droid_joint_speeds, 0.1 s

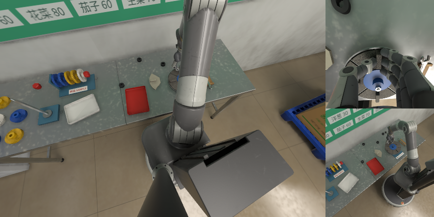R joints 31 37 1 104 -19 44 65, 529 -287 74, -1 -6 -100, -19 -98 7, 10, tips 0 -19 175, 30 11 178, 0 13 177, -30 12 177. Torso joints 742. Base. Camera -6 131 807, 36 -17 -92, -44 -90 0

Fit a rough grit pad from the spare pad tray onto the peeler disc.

[0.00, 0.02, 0.00, -0.01, 0.00, -0.01, 0.00, 1.00, 0.000, -0.121, 0.070, 0.000, 0.078, 0.041, 0.000, 0.079, 0.040, 0.000, 0.072, 0.032, 0.000, 0.000, 0.000, 0.00]
